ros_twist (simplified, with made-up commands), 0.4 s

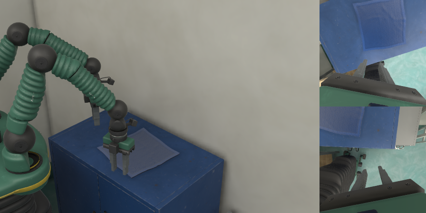R 361 -370 177, -1 0 -100, 41 -91 0, 40. L 462 -41 200, 0 0 -100, -40 -92 0, 40. Camera -353 -1473 1202, 55 67 -50, 77 -63 1

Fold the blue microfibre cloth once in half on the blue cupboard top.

right_twist: {linear: {x: 0.089, y: 0.082, z: -0.083}, angular: {x: 0.01, y: 0.00, z: 0.72}}
right_gripper: {position: 0.040}
left_twist: {linear: {x: 0.026, y: 0.020, z: -0.097}, angular: {x: 0.00, y: 0.00, z: -0.73}}
left_gripper: {position: 0.040}
